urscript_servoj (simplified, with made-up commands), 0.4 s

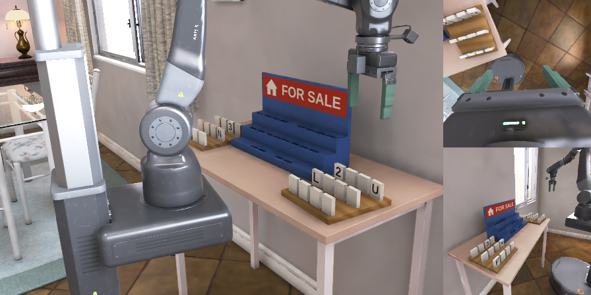R joints 16 22 86 0 72 -16, 467 -190 1127, 0 0 -100, 0 -100 0, 110. Torso joints 512. Base. Camera -127 -1039 1391, 27 90 -33, 95 -30 -5
servoj([0.2831, 0.3874, 1.4952, 0.0005, 1.2598, -0.2828])
rq_move(0)
set_torso([0.512])
set_base([0.000, 0.000, 0.0000])

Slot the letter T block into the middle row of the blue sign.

servoj([0.2813, 0.3869, 1.4958, -0.0003, 1.2595, -0.2812])
set_base([0.037, 0.078, 0.0024])
